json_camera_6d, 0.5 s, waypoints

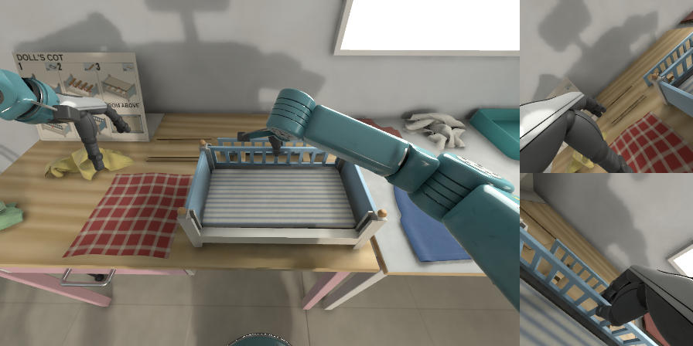R 45 -64 567, 2 60 80, 5 -80 60, 0, tips 15 38 124, 20 52 125, 5 53 124. L -320 -61 444, 0 65 76, 1 76 -65, 96, tips 15 12 123, 21 -106 124, 4 -107 126. Base. Head 0 49. Camera 1297, 0 -66 -75
{"right": {"position": [0.045, -0.064, 0.567], "rotation": [-0.998, -0.034, 0.045, 0.054, -0.797, 0.602], "gripper": 0.000, "thumb": [0.015, 0.038, 0.124], "index": [0.020, 0.052, 0.125], "middle": [0.005, 0.053, 0.124]}, "left": {"position": [-0.320, -0.061, 0.444], "rotation": [1.000, -0.012, 0.004, 0.012, 0.756, -0.654], "gripper": 0.096, "thumb": [0.015, 0.012, 0.123], "index": [0.021, -0.106, 0.124], "middle": [0.004, -0.107, 0.126]}, "base": [0.000, 0.000, 0.000], "head": [-0.001, 0.849]}

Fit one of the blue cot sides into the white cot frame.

{"right": {"position": [0.045, -0.066, 0.564], "rotation": [-0.998, -0.028, 0.052, 0.053, -0.797, 0.601], "gripper": 0.000, "thumb": [0.020, 0.064, 0.112], "index": [0.019, 0.032, 0.115], "middle": [0.005, 0.045, 0.120]}, "left": {"position": [-0.320, -0.061, 0.444], "rotation": [1.000, -0.012, 0.004, 0.012, 0.756, -0.654], "gripper": 0.096, "thumb": [0.015, 0.013, 0.124], "index": [0.021, -0.106, 0.124], "middle": [0.004, -0.106, 0.126]}, "base": [0.000, 0.000, 0.000], "head": [-0.001, 0.849]}
